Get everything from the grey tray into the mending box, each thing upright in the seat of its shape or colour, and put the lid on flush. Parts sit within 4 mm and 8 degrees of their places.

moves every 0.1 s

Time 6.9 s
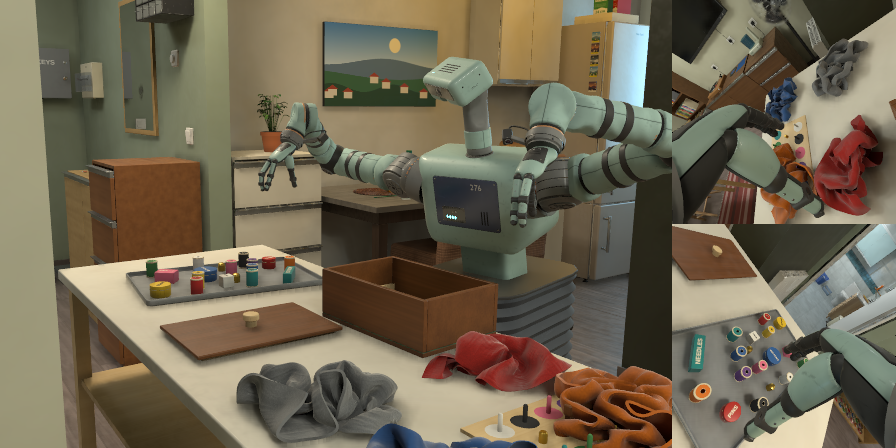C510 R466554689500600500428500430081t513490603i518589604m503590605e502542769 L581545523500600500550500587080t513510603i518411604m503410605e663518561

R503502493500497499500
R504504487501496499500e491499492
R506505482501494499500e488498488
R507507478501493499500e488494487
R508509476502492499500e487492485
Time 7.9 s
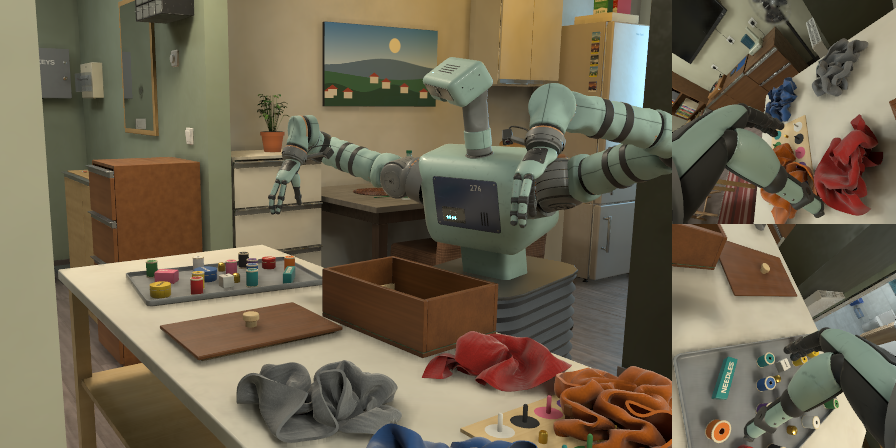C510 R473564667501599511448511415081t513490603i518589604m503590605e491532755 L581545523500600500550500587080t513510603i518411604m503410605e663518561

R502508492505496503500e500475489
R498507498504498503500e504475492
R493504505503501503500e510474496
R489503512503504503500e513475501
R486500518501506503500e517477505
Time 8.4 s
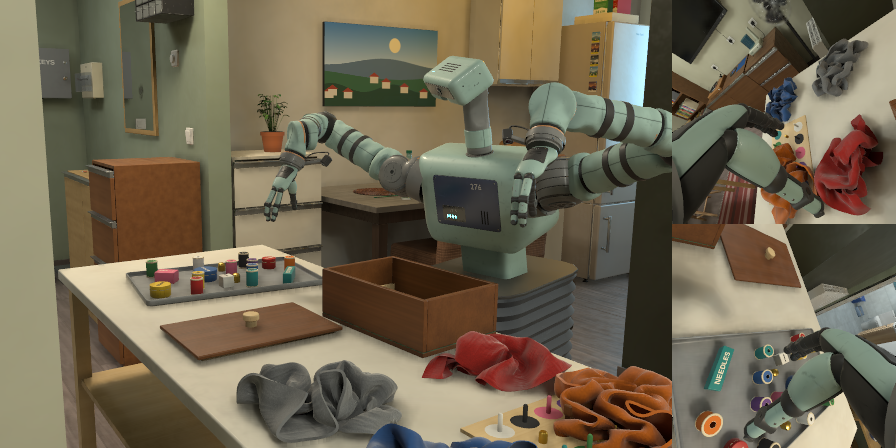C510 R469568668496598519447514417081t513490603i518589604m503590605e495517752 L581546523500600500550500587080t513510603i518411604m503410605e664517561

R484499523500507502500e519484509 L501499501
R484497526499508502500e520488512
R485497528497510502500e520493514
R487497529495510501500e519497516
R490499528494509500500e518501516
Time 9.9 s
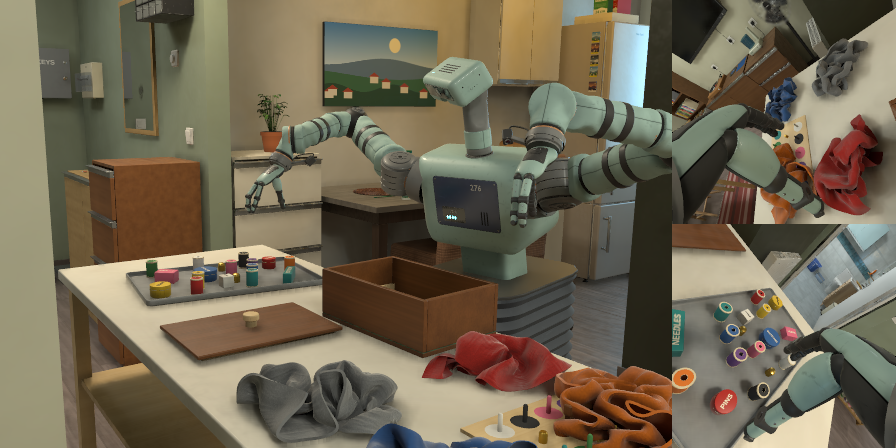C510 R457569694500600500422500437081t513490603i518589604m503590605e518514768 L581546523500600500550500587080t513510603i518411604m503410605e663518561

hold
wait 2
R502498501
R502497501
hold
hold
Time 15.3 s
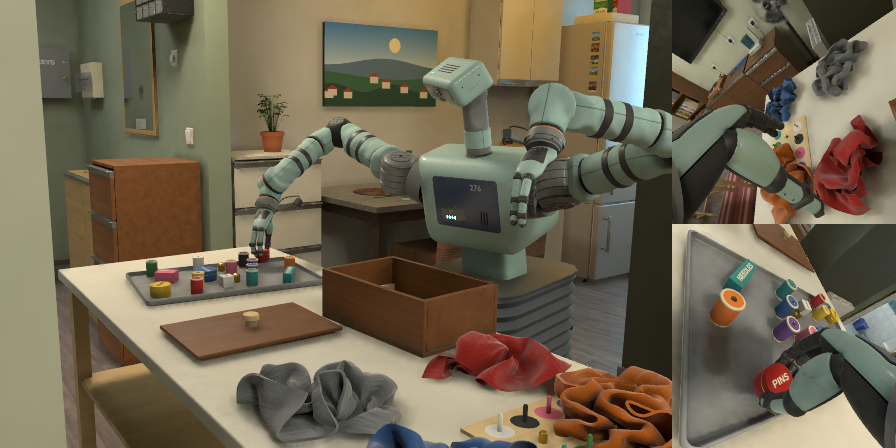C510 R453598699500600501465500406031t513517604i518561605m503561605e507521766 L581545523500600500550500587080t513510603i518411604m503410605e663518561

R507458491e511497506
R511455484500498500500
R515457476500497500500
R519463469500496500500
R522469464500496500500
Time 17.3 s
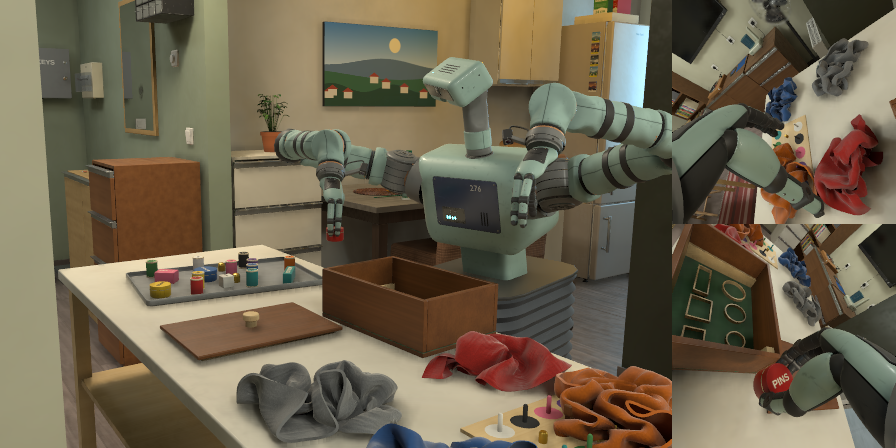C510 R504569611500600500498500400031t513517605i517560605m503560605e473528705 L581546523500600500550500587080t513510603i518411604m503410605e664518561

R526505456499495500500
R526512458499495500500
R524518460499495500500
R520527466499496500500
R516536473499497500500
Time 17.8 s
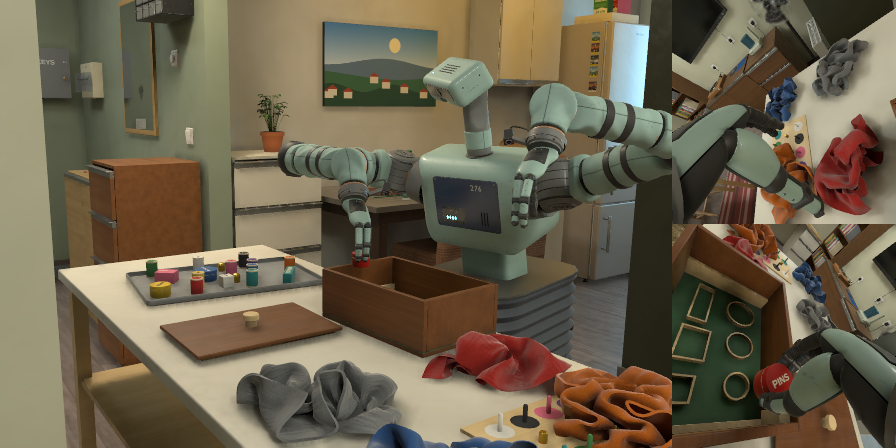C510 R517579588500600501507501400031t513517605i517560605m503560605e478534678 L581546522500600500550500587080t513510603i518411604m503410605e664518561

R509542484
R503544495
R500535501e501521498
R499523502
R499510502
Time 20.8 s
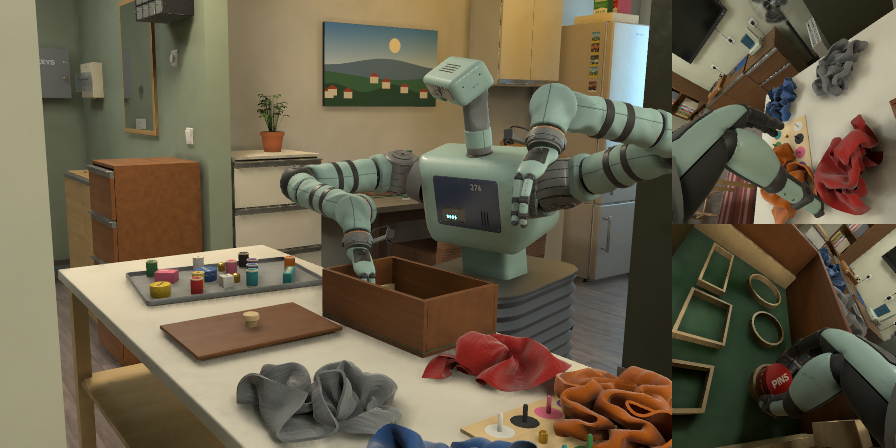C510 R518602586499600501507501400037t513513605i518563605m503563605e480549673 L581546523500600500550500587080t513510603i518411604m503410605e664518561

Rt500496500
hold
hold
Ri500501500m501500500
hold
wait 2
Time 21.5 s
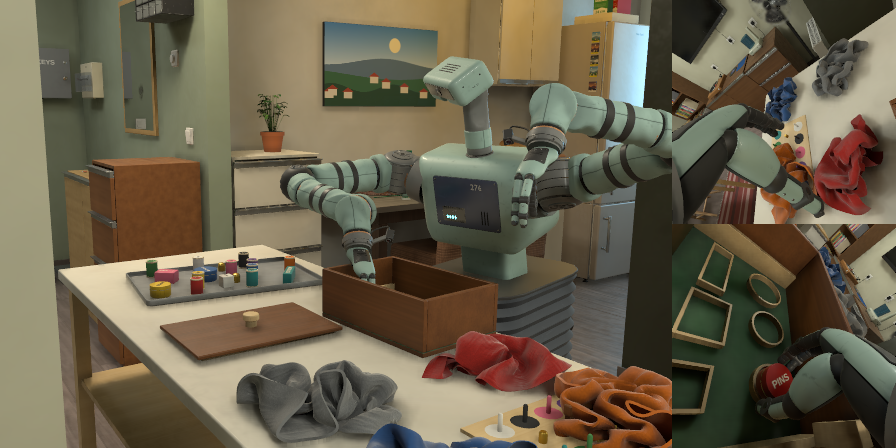C510 R518603586499600501507501400047t513509605i518569605m504569605e480549673 L581546523500600500550500587080t513510603i518411604m503410605e664518561

R500489502
R500478502
R500464501
R499453502
R490451508500504500500
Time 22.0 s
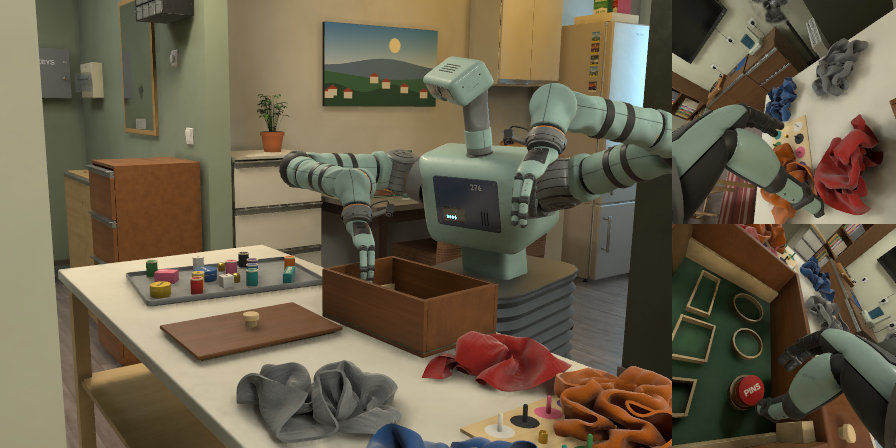C510 R517586586499600501506501400047t513509605i518569605m504569605e479540673 L581546523500600500550500587080t513510603i518411604m503410605e664518561

R480455514500509500500t500497500i500503500m500503500
R468466520500513500500t500492500i500508500m500508500
R459479524500517500500
R455489526500519500500
R455494527500519500500
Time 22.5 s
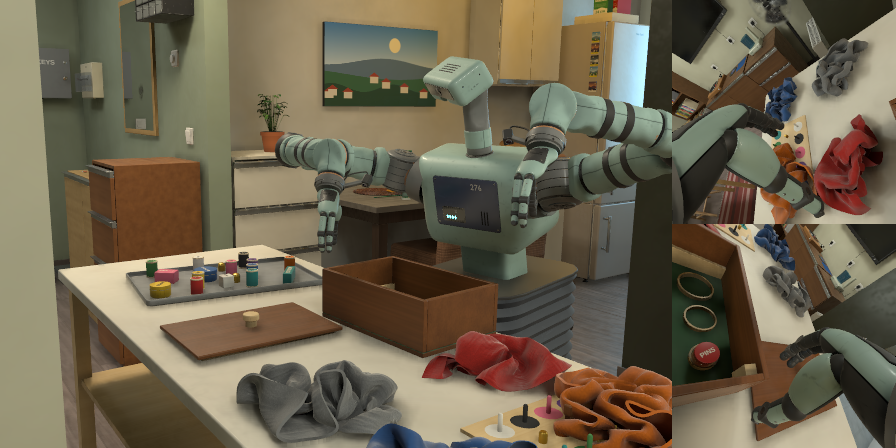C510 R497573598500600500477500403062t513502605i518577605m504577605e475530688 L581546523500600500550500587080t513510603i518411604m503410605e664518561

R455497527500519500500
R455498527500519500500
R455499527501519500500
R455499527501520500500
R456499526500520501500
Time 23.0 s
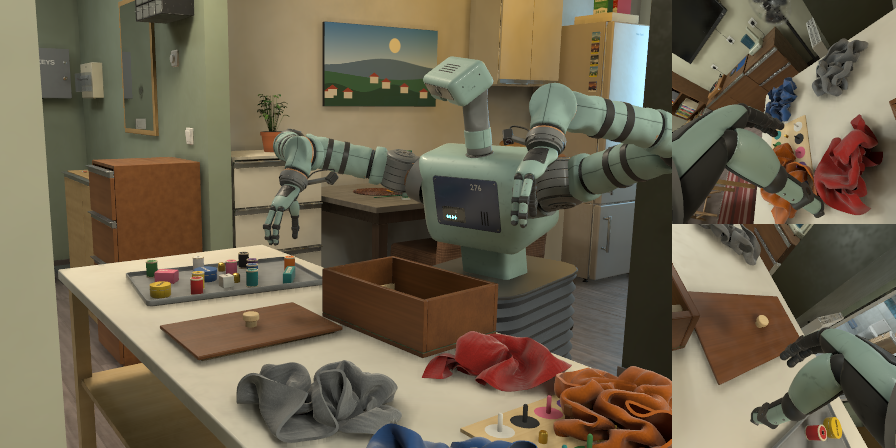C510 R472572613501600500443501418063t513502605i518577605m504577605e474528705 L581546523500600500550500587080t513510603i518411604m503410605e664518561

R456499526500519501500
R456499526500519500500
R456499527500519500500
R455499527501519501500e501497511
R456499526501519501500
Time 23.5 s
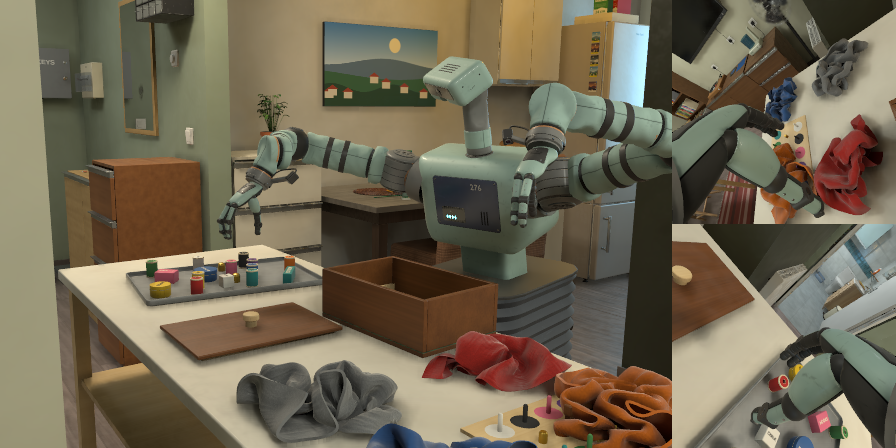C510 R447573627501600500417501444063t513502605i518577605m504577605e474527715 L581545523500600500550500587080t513510603i518411604m503410605e664518561

R456499526500519501500
R456500526500519501500
R456502526500519501500
R456504526500519501500
R456506526500519501500
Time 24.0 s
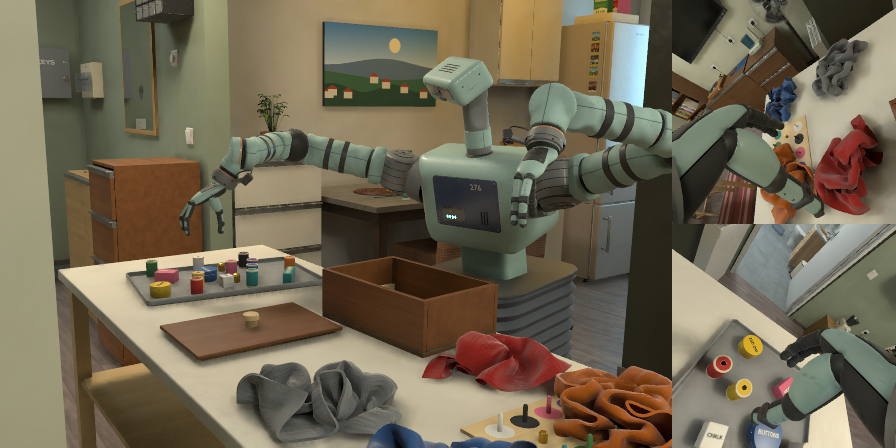C510 R422575642501600500403501477063t513502605i518577605m504577605e474528718 L581546523500600500550500587080t513510603i518411604m503410605e664518561

R456509526500519501500
R457514525500519501500
R459519524500518501500
R464527521500516501500e496514480
R472533516500512501500
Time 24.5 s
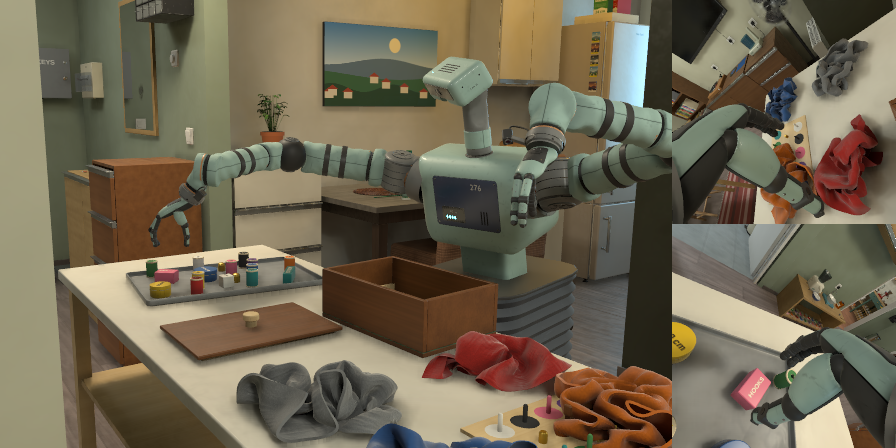C510 R400586655501600500401501510063t513502605i518577605m504577605e473534711 L581546523500600500550500587080t513510603i518411604m503410605e664518561

R484529509500507501500
R495522504500503501500
R500511501
hold
hold
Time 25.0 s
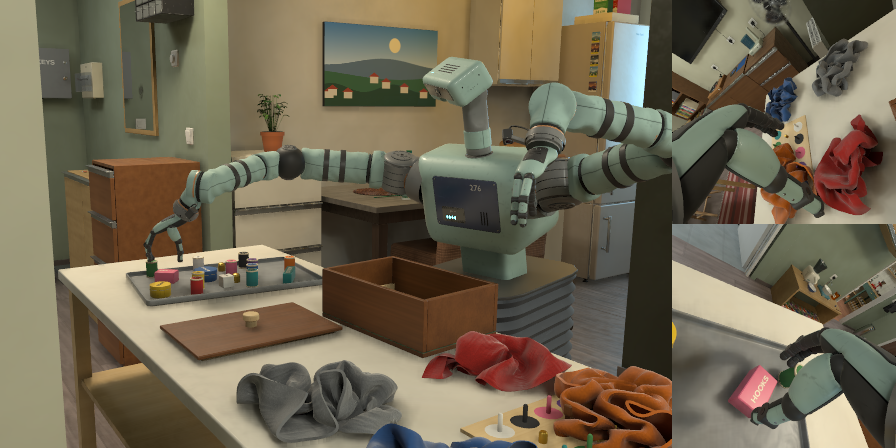C510 R397594657500600500401501515063t513502605i518577605m504577605e472539708 L581545523500600500550500587080t513510603i518411604m503410605e664518561

R501499500
R501500500
R502502499501499501500
R503505499
R502509500
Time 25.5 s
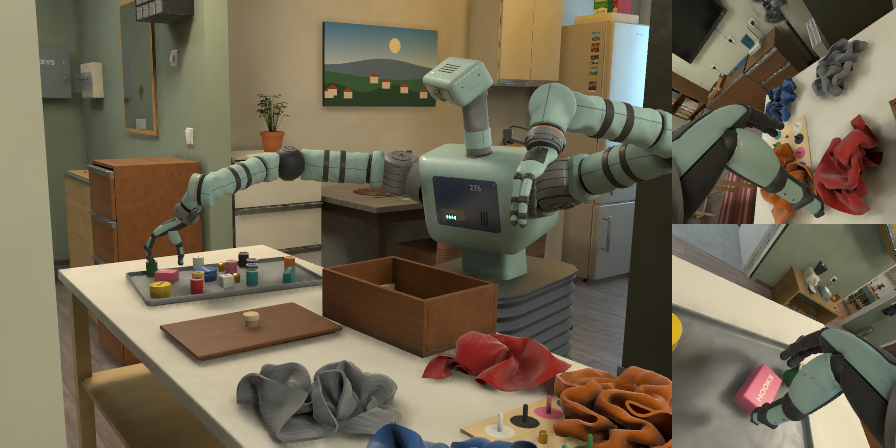C510 R398597656500600501401499514063t513502605i518577605m504577605e472540708 L581546523500600500550500587080t513510603i518411604m503410605e664518561

R501512500
R501513501
R501511501t500502500i500498500m500497500
R501508500t500504500i500496500m500495500
R501505500i500495500
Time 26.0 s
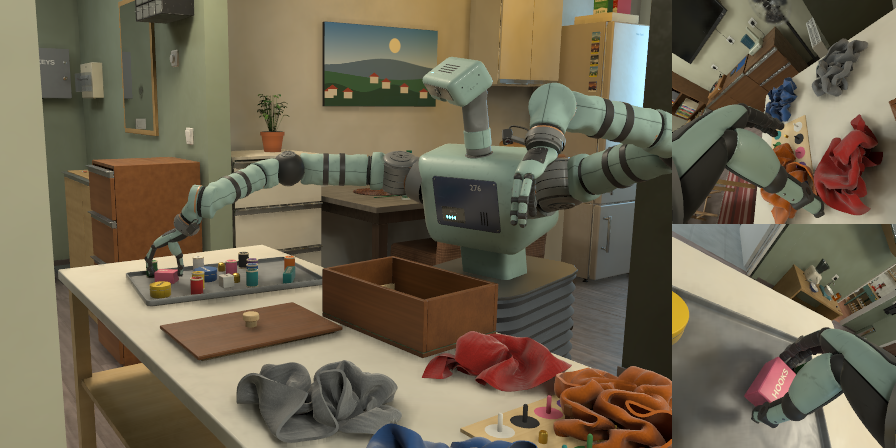C510 R397604656500600500401500514057t513504605i518574605m504573605e471543707 L581545523500600500550500587080t513510603i518411604m503410605e664518561

Rt500504500i500495500m500495500
R501499501t500504500i500495500m500495500
Rt500504500i500495500m500495500
Rt500504500i500495500m500495500
Rt500499500i500495500m500498500
Rt500502500i500499500
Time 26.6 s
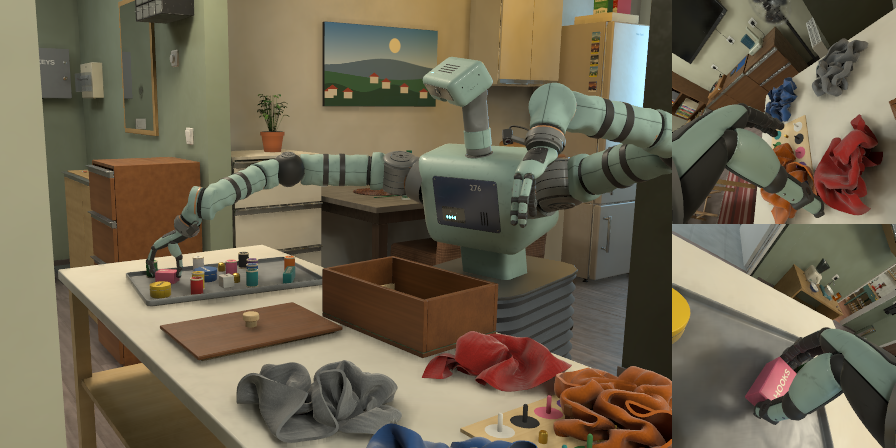C510 R397604656500600500401500514048t513506605i518567606m504567606e471544707 L581545523500600500550500587080t513510603i518411604m503410605e664518561

Rt500510499i500496499m500498499
Rt501517498i500493499m500496499
R502498501t501517498i500491499m500495499
Rt501517498i500488499m500492499
R502498500t501517498
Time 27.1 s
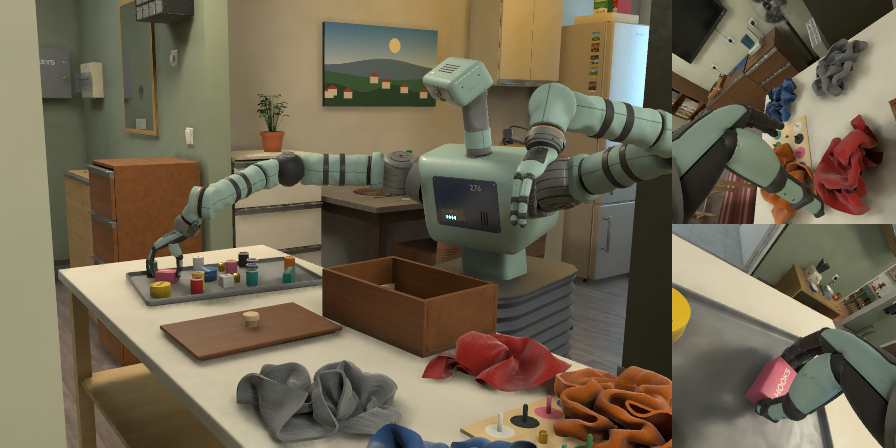C510 R398604656500600500401500514045t513509604i518567605m504567605e472544707 L581545523500600500550500587080t513510603i518411604m503410605e664518561

hold
hold
hold
R502489501
R504478500500499500500
R511466496500495500500
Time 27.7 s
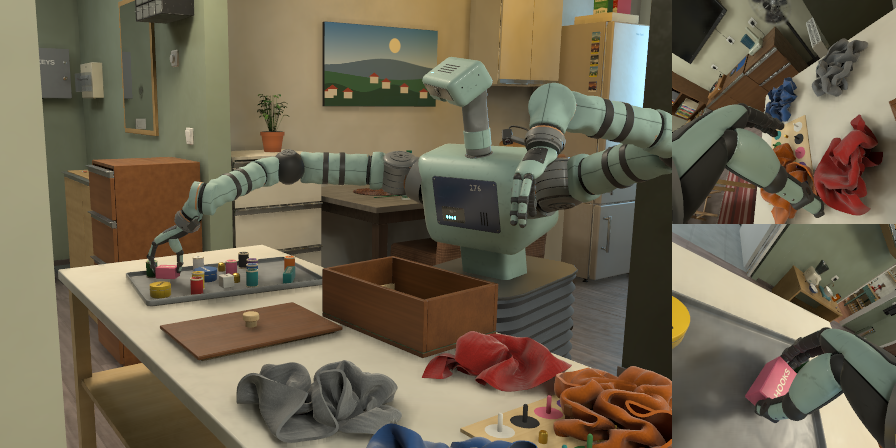C510 R398600656500600500401499513045t513509604i518566606m504567606e472541708 L581546523500600500550500587080t513510603i518411604m503410605e664518561

R519458493500492500500
R528459489500488500500e503479514
R536463484500484500500e504481515
R540470482500482499500e505484515
R541476482500481499500
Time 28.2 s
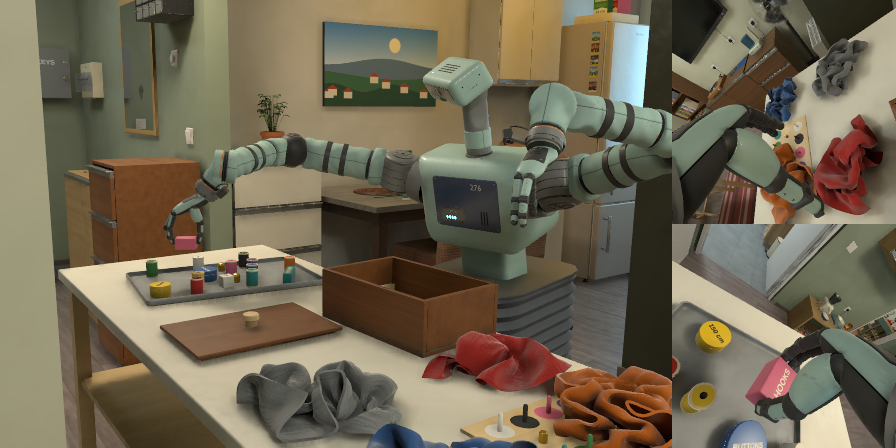C510 R414580648499600500401499488045t513509604i518566606m504567606e474531717 L581545523500600500550500587080t513510603i518411604m503410605e664518561

R542481482500481499500
R543485481500481499500
R543488481500480499500
R542490481500480499500
R542491481500481499500
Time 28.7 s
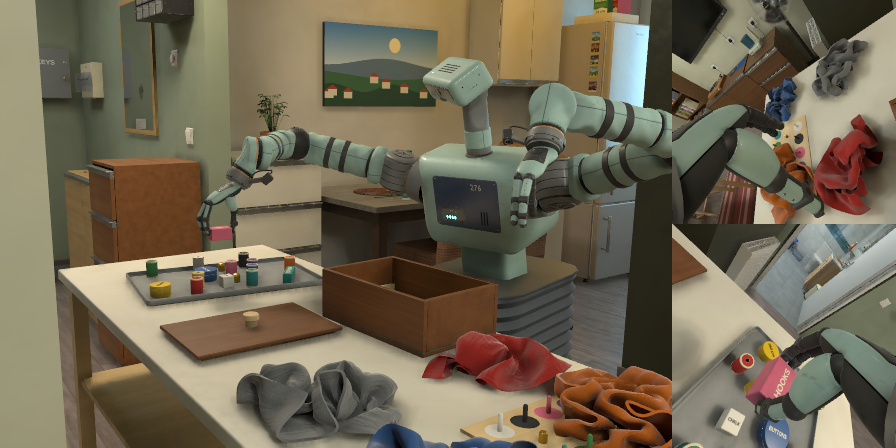C510 R437573637498600500412499453045t513509604i518566606m504567606e475527722 L581546523500600500550500587080t513510603i518411604m503410605e664518561

R543493482500481499500
R543494482500481499500
R542495481500480499500
R542496481500480499500
R543498481500481499500e499497488
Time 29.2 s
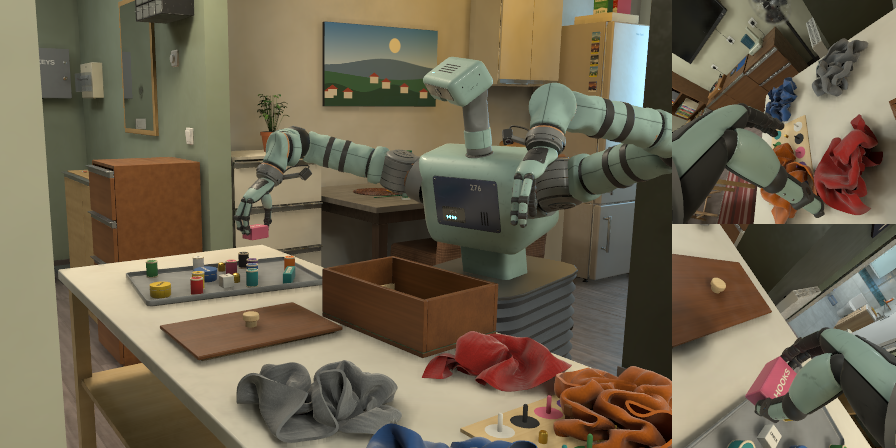C510 R459570626498600500434499425045t513509604i518566606m504567606e475527719 L581546523500600500550500587080t513510603i518411604m503410605e664518561

R543498481500481499500e498498485
R542498481500480499500
R542499482499480499500
R542500482499481499500
R542500482500481499500
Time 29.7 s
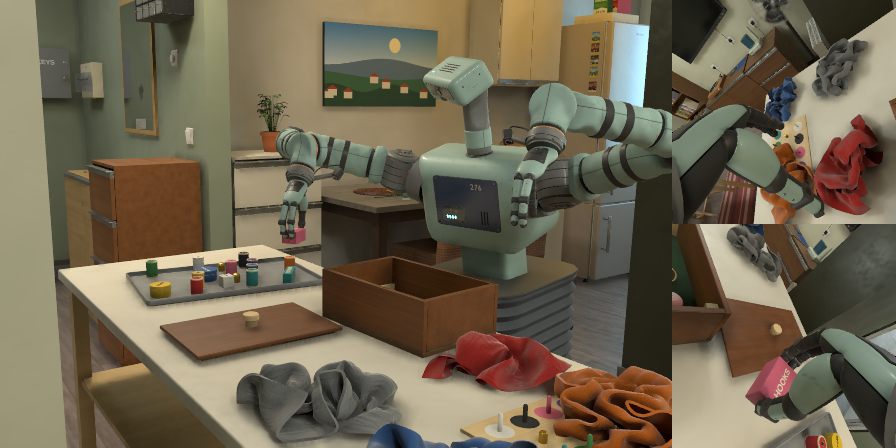C510 R482571615499600500466499406045t513509604i518566606m504567606e474527711 L581546523500600500550500587080t513510603i518411604m503410605e664518561

R542501482500481499500
R542501482500481499500
R541502482500481500500
R541504482499481500500
R541505482499481499500
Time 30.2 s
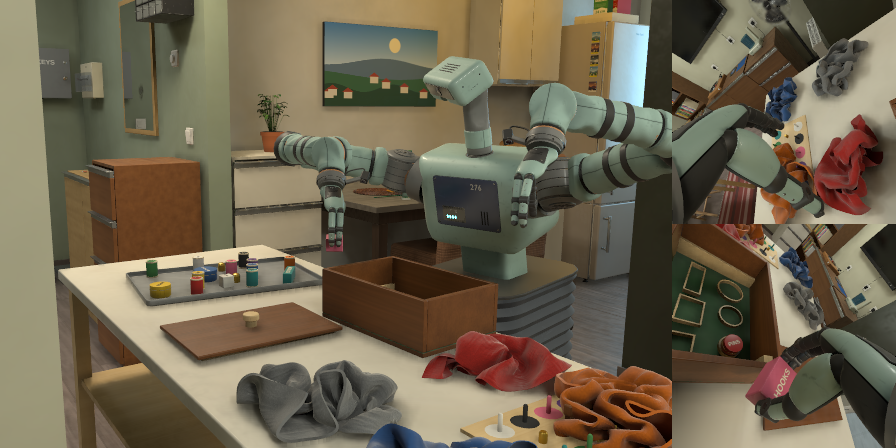C510 R505573604499600500502500400045t513509604i518566606m504567606e474530695 L581546523500600500550500587080t513510603i518411604m503410605e664518561

R541506482500481499500
R541507482500481500500
R541510483499481500500e509511466
R542513483499481499500
R541518483500482499500
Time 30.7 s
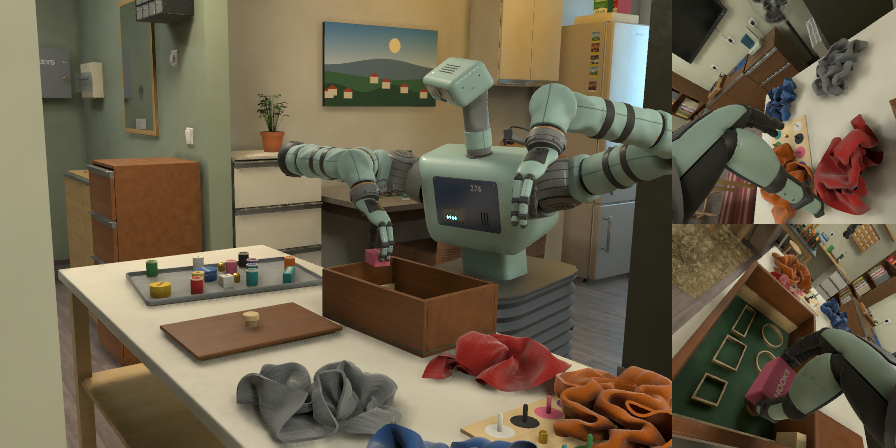C510 R528579593500600500538500408045t513509604i518566606m504567606e478536676 L581546523500600500550500587080t513510603i518411604m503410605e664518561

R539523483500482500500
R534531486499484500500
R526536490499488499500
R514531495499494499500
R505522499499498500500
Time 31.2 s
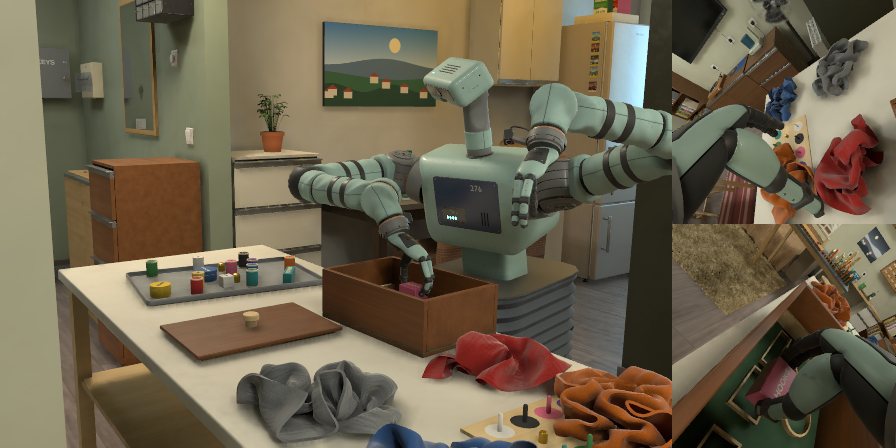C510 R544595586500600500560500420045t513509604i518566606m504567606e485549662 L581546522500600500550500587080t513510603i518411604m503410605e664518561

R502511501
hold
hold
hold
hold
hold
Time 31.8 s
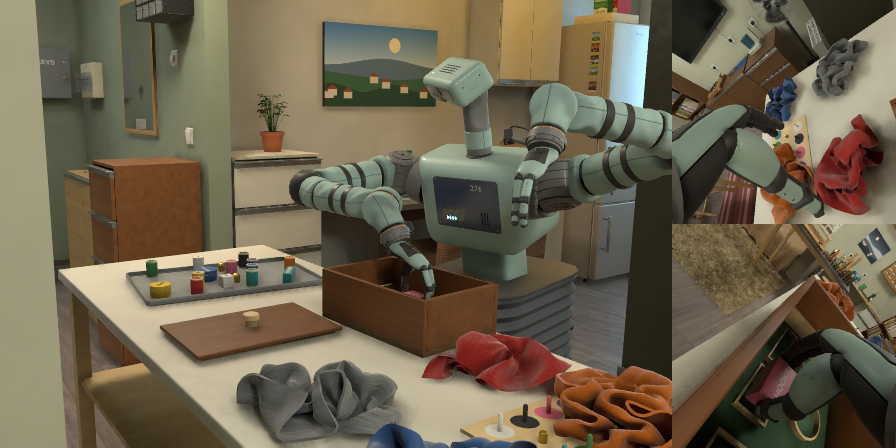C510 R545599585500600500560500420045t513509604i518566606m504567606e486551662 L581546523500600500550500587080t513510603i518411604m503410605e664518561

R498498502
hold
hold
hold
R500501502500499500500
R500503502
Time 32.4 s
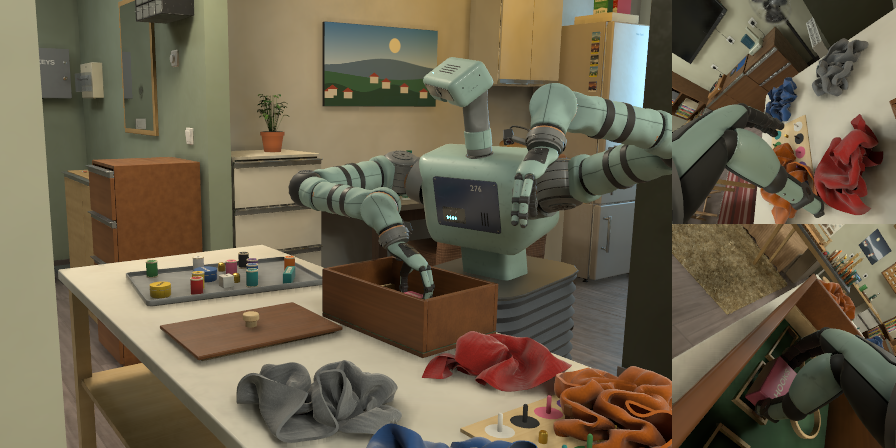C510 R544599586500600500561500421045t513509604i518566606m504567606e485552663 L581546523500600500550500587080t513510603i518411604m503410605e664518561

R500505502
R500506502
R500506502
R500505501
R500502501
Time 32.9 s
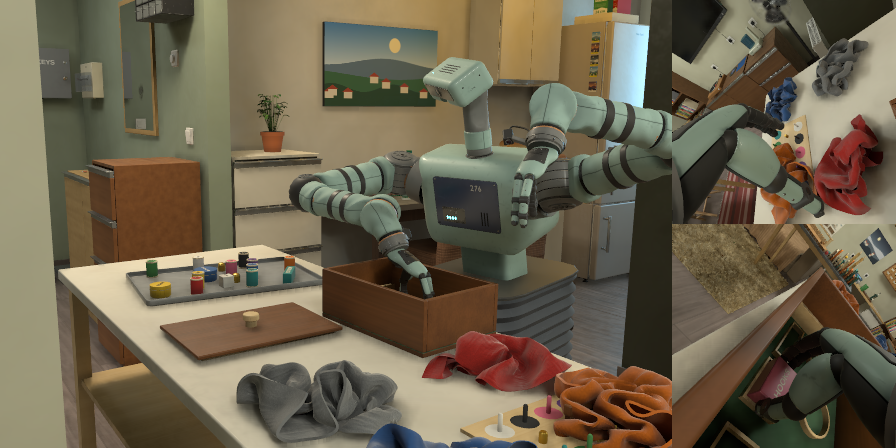C510 R544603586500600500561500421045t513509604i518566606m504567606e486554663 L581546523500600500550500587080t513510603i518411604m503410605e664518561

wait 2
Rt501509499i499494499m500496499
Rt500499500i500499500m500499500
Ri500501500m500501500
Rt500499500i500502500m500502500
Rt500499500i500503500m500503500
Rt500498500i500503500m500503500
Rt500495500i500507500m500507500
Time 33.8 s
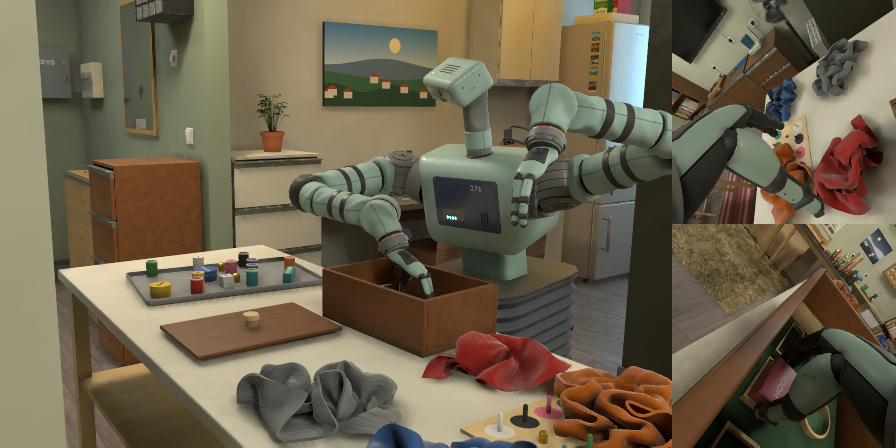C510 R544603586500600500561500421052t513505604i518570606m504570606e486554663 L581546523500600500550500587080t513510603i518411604m503410605e664518561

Rt500497500
hold
hold
Rt500501500
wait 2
R500491502
R499481503
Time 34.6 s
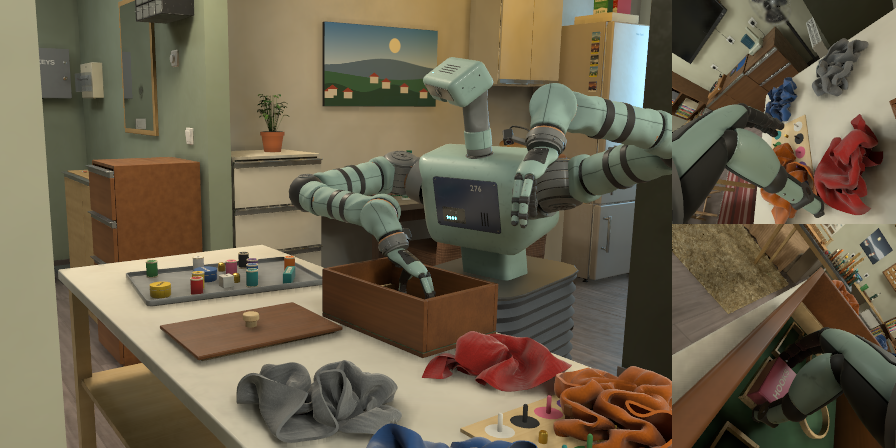C510 R544602586500600500561500421059t513504604i518575606m504575606e486553663 L581546523500600500550500587080t513510603i518411604m503410605e664518561

R494469505
R488460508t500503500i500498500m500497500
R478459513500501500500t500505500i500496500m500495500
R469464518t500505500
R462473522t500505500i500496500m500495500
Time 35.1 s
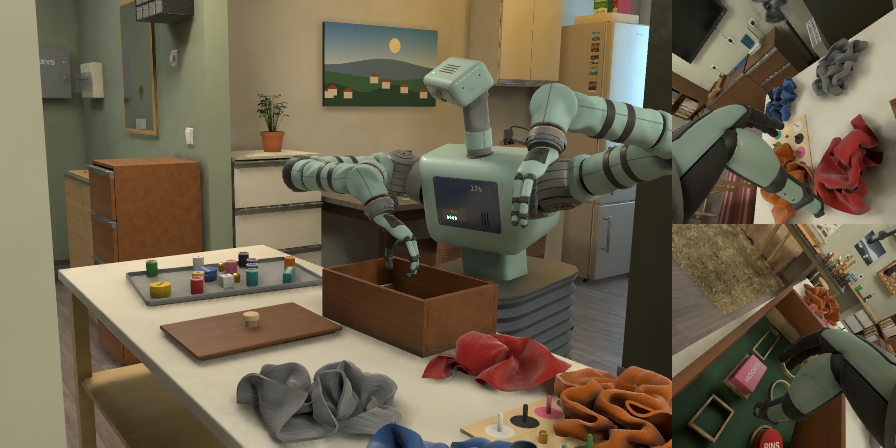C510 R534583591500600500560500420051t513508604i518572606m504571606e480542671 L581546523500600500550500587080t513510603i518411604m503410605e664518561

R458480524t500504500i500496500m500495500
R456487525501501500500i500496500
R455492526i500499500m500499500
R454496527500501500500t500508499i500496499m500497499
R454499527500501500500t500502500i500498500m500499500
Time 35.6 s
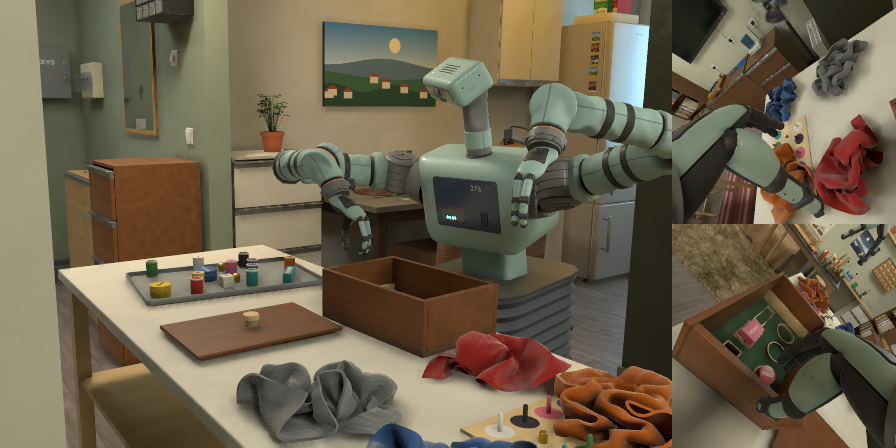C510 R511577605500600499559499419042t513513604i518567605m504567605e473541692 L581546523500600500550500587080t513510603i518411604m503410605e664518561

R454499526501501500500t500499500i500499500
R454499526501501500500m500501500
R454500526
R454500526500501501500e500498525
R454501526501502501500
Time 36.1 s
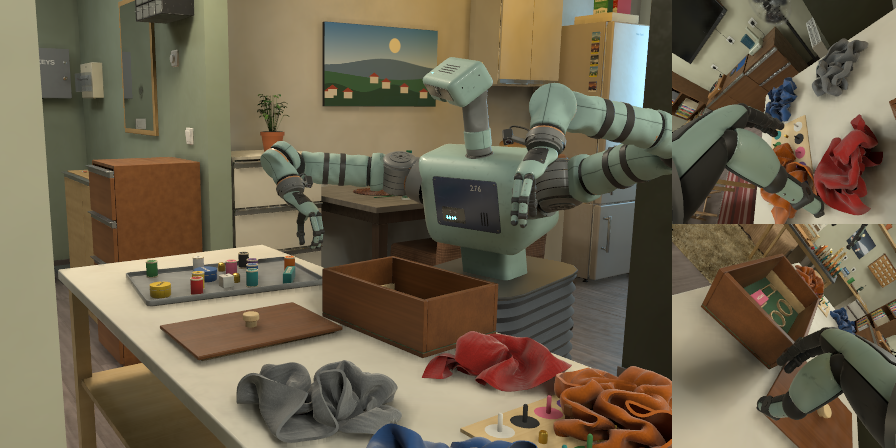C510 R485577619500600499558499418042t513512604i518566605m504566605e472541709 L581546523500600500550500587080t513510603i518411604m503410605e664518561

R455501526
R455502526500501500500
R455503525500501500500
R456506525
R456508525
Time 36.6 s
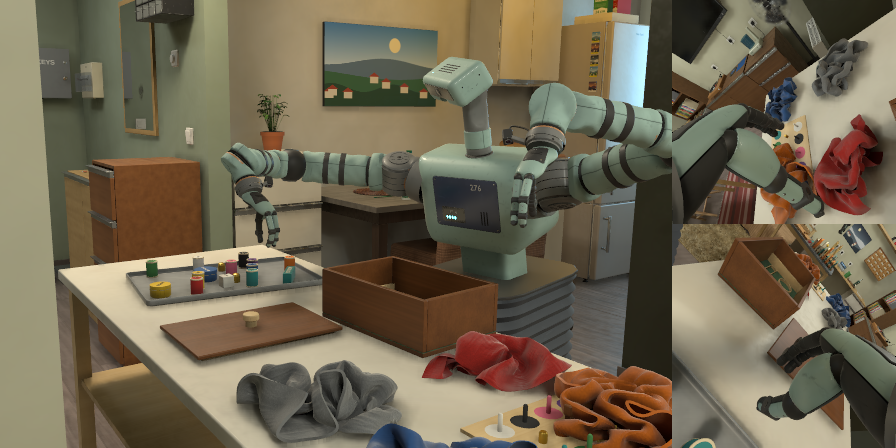C510 R460579633501600500556499417042t513512604i518566605m504566605e472542718 L581546523500600500550500587080t513510603i518411604m503410605e664518561

R456511525500501501500
R459515524500502501500
R464521521
R471525517
R483524510e499509491
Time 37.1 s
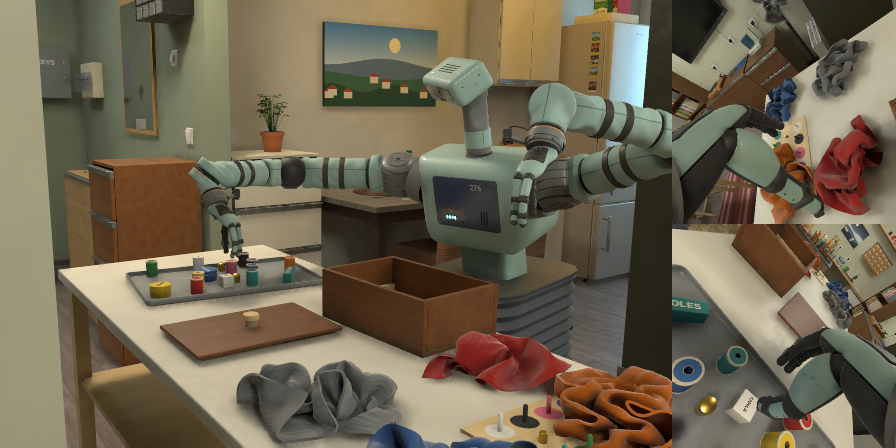C510 R439589645501600499555499416042t513512604i518566605m504566605e472548717 L581545523500600500550500587080t513510603i518411604m503410605e664518561

R493519504
R499510502
hold
R501498500
hold
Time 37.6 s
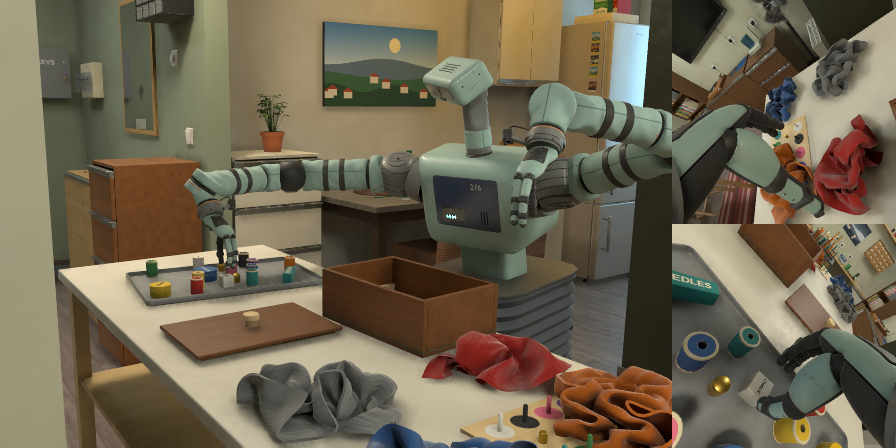C510 R436595646500600500555500416042t513512604i518566605m504566605e472549716 L581545523500600500550500587080t513510603i518411604m503410605e664518561

hold
R502502501
R503506501501500500500
R502509501
R501511501
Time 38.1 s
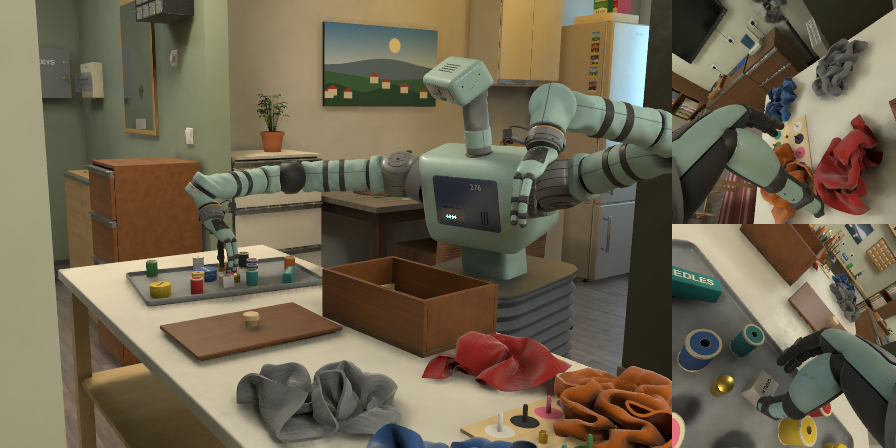C510 R437598646500600501555500416042t513512604i518566605m504566605e472551716 L581545523500600500550500587080t513510603i518411604m503410605e664518561

R501512501
R501511501t500503500i500497500m500497500
R501508500t500505500i500495500m500495500
R501505500t500505500i500495500
Rt500504500i500495500m500495500
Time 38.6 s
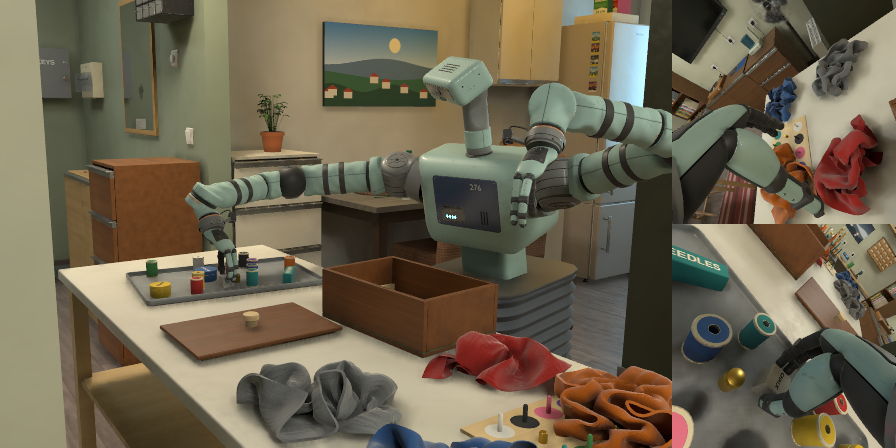C510 R437604646500600501555500416034t513516604i518562605m504562605e472554716 L581545523500600500550500587080t513510603i518411604m503410605e664518561

Rt500504500i500495500m500495500
Rt500504500i500495500m500495500
Rt500504500i500495500m500495500
Rt499500500i500499500m499500500
Rt500506499i500496499m500499499
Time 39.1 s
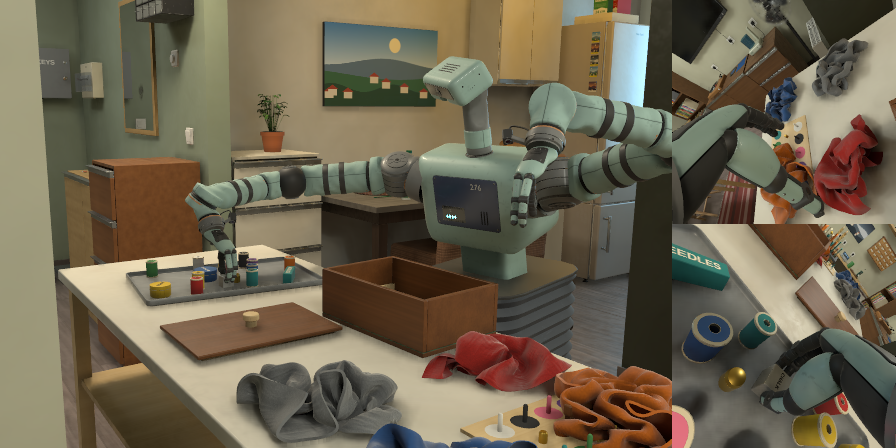C510 R437604646500600501555500416027t513518605i518557606m504557606e472554716 L581545523500600500550500587080t513510603i518411604m503410605e664518561

Rt501513497i500493498m500497499
Rt502517496i499490497m500495498
R502499501
R503498501t501516496i499489497m500493498
hold
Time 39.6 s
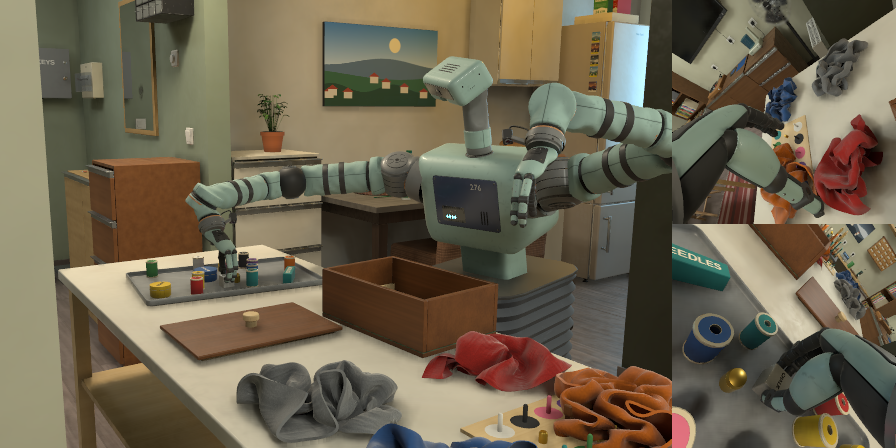C510 R437604646500600501555501416024t513520604i517556605m503557605e472554716 L581546523500600500550500587080t513510603i518411604m503410605e664518561

Rm500494499
R501499500
hold
R501493500
R502484500
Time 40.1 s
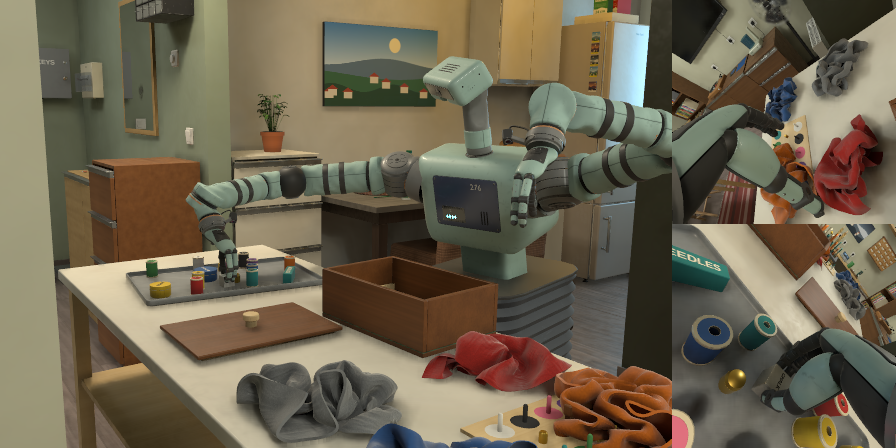C510 R437603646500600501555500416024t513520604i517556605m503557605e472553716 L581546523500600500550500587080t513510603i518411604m503410605e664518561

R504473500500501500500
R507463498500503500500
R513456496500505500500
R520453492500508500500
R527456488500511500500
